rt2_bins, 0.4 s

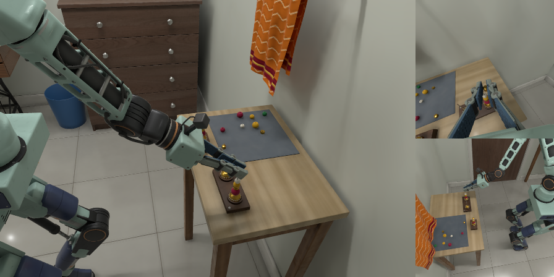R 600 -84 140, 82 -4 -57, -4 -100 2, 12. Base. Camera 441 -561 653, 13 75 -65, 99 -13 5

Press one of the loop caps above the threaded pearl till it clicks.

0 127 134 122 128 128 128 242 128 128 128
